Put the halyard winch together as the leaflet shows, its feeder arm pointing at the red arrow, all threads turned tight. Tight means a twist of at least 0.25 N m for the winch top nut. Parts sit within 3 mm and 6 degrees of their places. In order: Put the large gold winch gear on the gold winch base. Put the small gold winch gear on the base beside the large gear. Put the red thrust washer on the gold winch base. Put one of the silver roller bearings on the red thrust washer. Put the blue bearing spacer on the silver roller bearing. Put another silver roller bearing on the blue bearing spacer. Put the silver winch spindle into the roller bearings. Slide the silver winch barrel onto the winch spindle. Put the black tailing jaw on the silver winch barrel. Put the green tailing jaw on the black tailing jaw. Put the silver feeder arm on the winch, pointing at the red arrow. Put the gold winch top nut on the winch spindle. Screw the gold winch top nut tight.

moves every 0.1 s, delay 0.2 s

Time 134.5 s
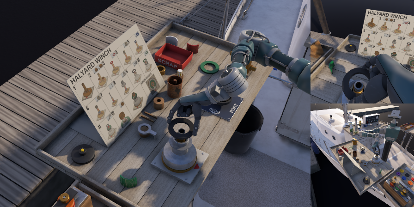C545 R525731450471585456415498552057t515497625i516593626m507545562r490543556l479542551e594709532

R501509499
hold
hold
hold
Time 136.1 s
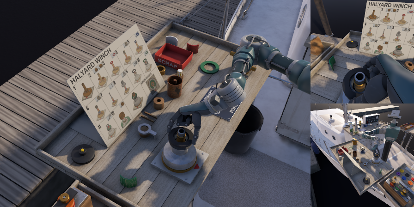C545 R525740449469582452415498552057t516498625i514594625m507545562r490543556l479542551e597714533

R501501499501500499500
R501500499
hold
hold
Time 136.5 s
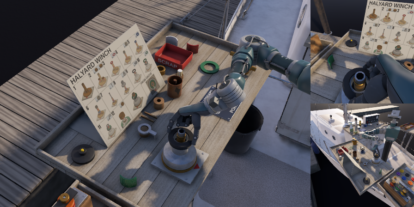C545 R525740450471584454415499552057t516498625i514594625m507545562r490543556l479542551e596714533

R501501499501500500500t499514502i502486502
R501503499502500500500
R501505498
R501506499
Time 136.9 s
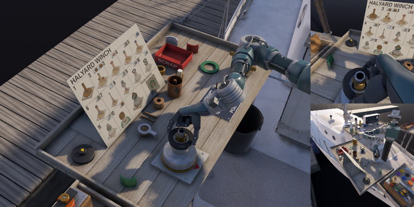C545 R525741450471584455415498552057t515497625i515594626m507545562r490543556l479542551e596714533

R501505499
R501503499
R501501499
hold
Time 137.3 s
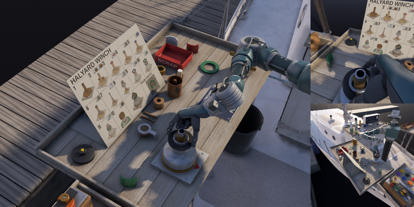C545 R525743450471585455415498552057t515497625i515594626m507545562r490543556l479542551e596715532

hold
Rt500507501i500493501
R501500499500499500500t499500500i500499500
R501500499500500500500t500499500i500501500
R501499499t500498500i500502500
R503496502500501500500t500499500i500502500e503495503
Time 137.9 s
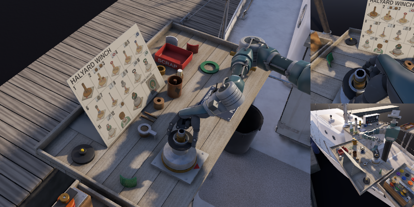C545 R525743450471585455414498551059t515496625i515595626m507545562r490543556l479542551e596715533

R505493507500503501500t500498500i500502500e507493507
R507493516499506501500t500496499i500506499m500499504r500498504l500500502
R509495526498509501500i500506499m500499506l500499503
R510498536497512502500t500497499m500501507r500498507l501498506
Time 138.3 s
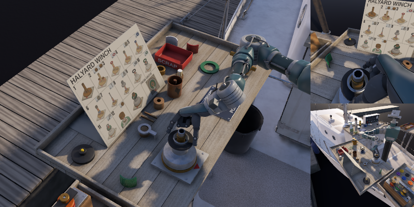C545 R526742452469584456416498554062t515494625i515598626m507545562r490543556l479542551e599713535

R511500543497515503500m500500506l501498505
R511502546497517503500t500499500i500501500m500500505r500500503l500500503
R510503546498518502500t500499500m500499504r500500502l500500502
R509505546498519502500r500500502l500500502
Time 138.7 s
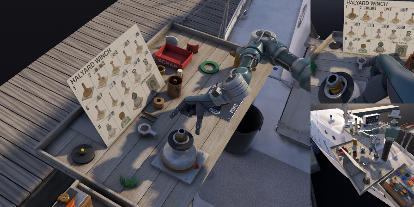C545 R531741472456580460431498572068t515490624i515603625m507544572r490541563l479540557e614712543

R509506545498519503500r500500502
R509507546499518502500r500500502
R509508546500518502500
R509509546500519502500
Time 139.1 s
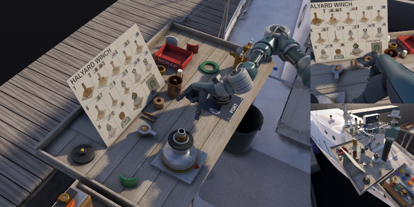C545 R534743490445578470451499587068t515490624i515602625m507543574r490541565l479540559e627710547

R509509546500519501500
R509509546500519500500
R510510545500519500500
R511511545500518500500
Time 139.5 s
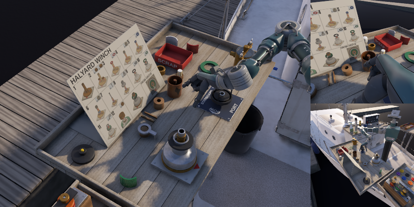C545 R538747512437576486477499597068t515490624i515602625m507543574r490541566l479540559e636707549

R513511545501518499500
R515511544501519499500
R516511543500519498500
R518510543500519497500
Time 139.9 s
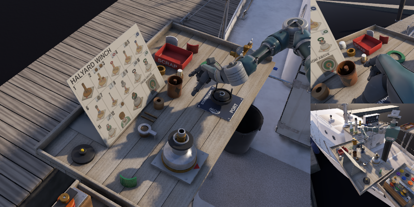C545 R543753532436577503504499600068t515490624i515602625m507543574r490541566l479540559e642704549

R520510542500518497500
R522510541499518497500
R524510541499518496500
R526510540499518496500
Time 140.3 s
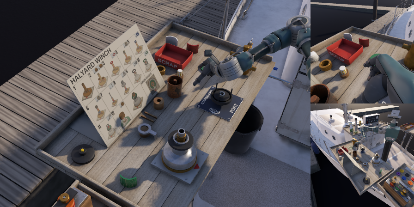C545 R552758552442579520532499595068t515490624i515602625m507543574r490541566l479540559e645702549

R527510539499518496500
R525510536498517497500
R521511531498514497500
R515511522499510498500
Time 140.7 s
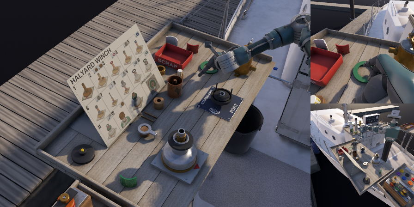C545 R565763572455583533558500581068t515490624i515602625m507543574r490541566l479540559e648700549

R509509512500505499500
R504504504500502499500
R501500501
R500499499
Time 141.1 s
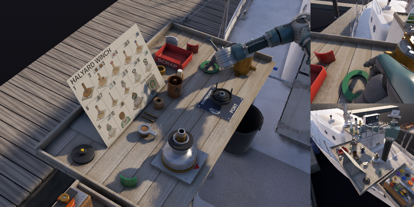C545 R569768579460585536566499575068t515490624i515602625m507544574r490541566l479540559e648700549

hold
hold
hold
R499505500500500501500t500507501i500495501
R498511501
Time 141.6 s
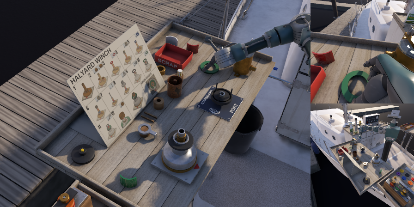C545 R569768579461585536566499575068t515490624i515602625m507543574r490541566l479540559e648700549

R499512500t500506500
R500509499t500504500
R501505499t500503501i500504499
Rt499509502i500498500m500500498r500500498l500500499
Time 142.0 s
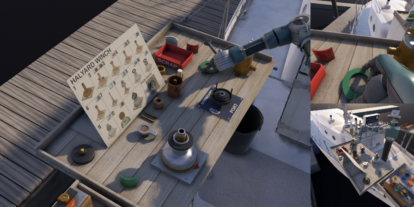C545 R568772580460584536566500575059t516495624i516595627m507543574r490541566l479540559e647702549

Rt498515502i500492501m500500497r500500497l500500497
R500504499t498516502i500490502m500500497l501500497
Ri500492501m500500497r500500497
Rm500500497r500500497l501501498
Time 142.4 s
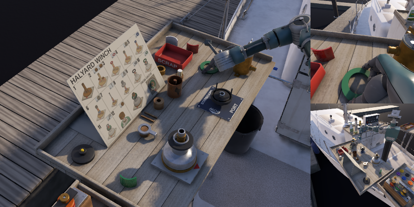C545 R568772580459584535566500575058t517495625i516593627m507544571r490541563l479540557e647702549

R500504500t497515501m500500497l500500498
Rt497515501i499490501m500500497r500500497l500500498
Rm500500497l500500498
hold
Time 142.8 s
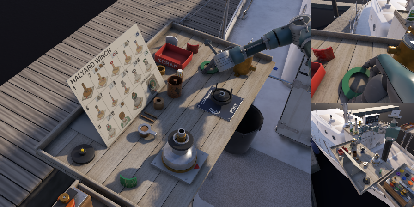C545 R568772580459584536566500575057t517497625i516595627m507544567r490540560l479540554e647702549

Rm500500497r500501497l500501498
hold
R500503500
R500502500t496515501i500489502m500501499r499501499l500501499
R500498499
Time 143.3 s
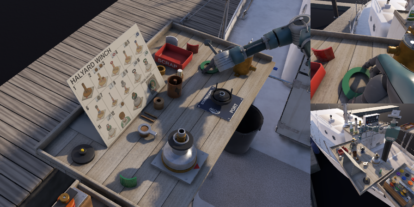C545 R568772580459584536566500575057t517497625i516595627m507544564r490541557l479541552e647702549

R499493496500499500500
R497488489501496500500r500501499
R494484481501492500500t501513501i500488502
R489482471500488500500
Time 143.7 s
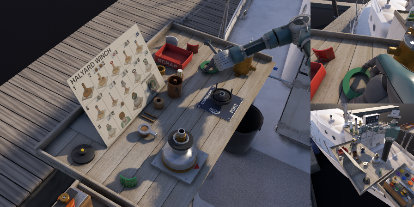C545 R568770579459584535565500576057t513498625i516595627m507545563r490542556l478542551e647701549

R486480464500485500500
R485479459500483500500
R484479457500482500500t502514501
R484479456500482500500
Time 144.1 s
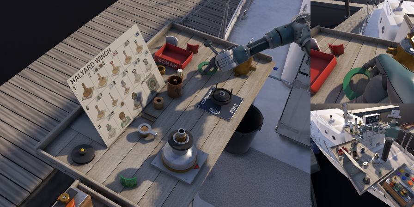C545 R562762566453584527549500587057t513498625i515595627m507545563r490543556l478542551e648700549

R484480456500482500500
R485480456500482500500
R485479456500482500500
R486479456500482500500
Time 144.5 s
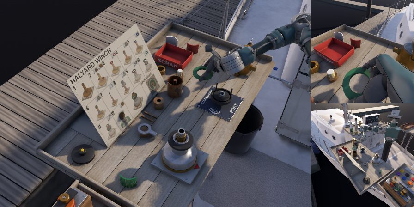C545 R554754547448585514524499597057t514498625i515595627m507545563r490543556l478542551e646701549

R486479455500482501500
R486479455500483501500
R486480455500483500500
R487480455500482500500
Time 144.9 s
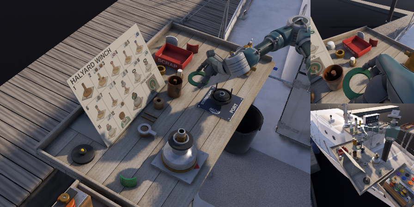C545 R547745527446584500497499600057t514498625i515595627m507545563r490543556l478542551e640705549

R487481454500482500500e478504497
R488482453500482500500e475504495
R488483453500482500500
R488485453499483500500
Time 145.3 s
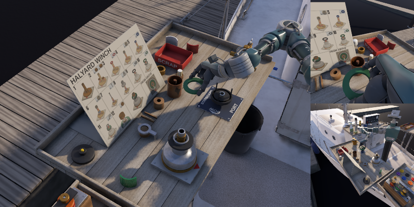C545 R541736507449585486471498596057t514498625i515595627m507545563r490543556l478542551e628708547

R488486452499483500500
R488488451500482501500
R488490450500482501500
R488492450500482500500
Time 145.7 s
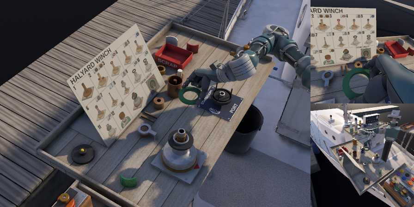C545 R534730483455585471444498583057t515498625i515595627m507545563r490543556l478542551e614712543

R488494450500482500500t502514501e470503483
R489497452500483500500e473502483
R489499454500484500500e475504483
R492503462499486500500
